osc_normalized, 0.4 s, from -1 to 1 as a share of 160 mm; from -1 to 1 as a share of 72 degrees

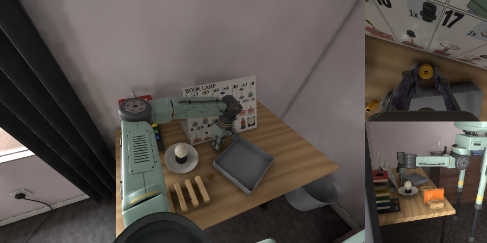R 598 -357 24, 0 0 -100, 26 -97 0, 31. Base. Head -20 44. Camera 233 -27 621, 68 -24 -70, -33 -94 0

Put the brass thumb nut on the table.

[0.000, -0.002, -0.017, 0.000, 0.000, 0.000, 0.57, 0.000, 0.000, 0.000, 0.000, 0.000]
